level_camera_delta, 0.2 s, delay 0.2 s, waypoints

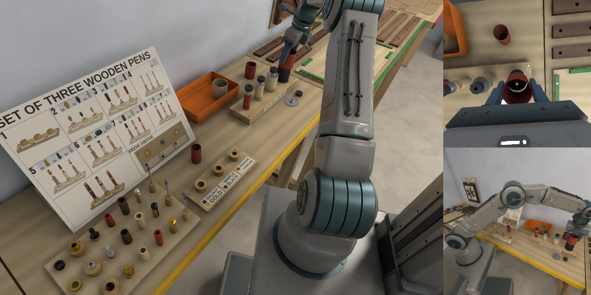R 268 507 942, -13 98 12, 64 -1 77, 53. Base. Camera 1495, 4 73 68, 100 -5 0

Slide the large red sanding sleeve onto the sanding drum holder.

R498502498500500501497 B500500500
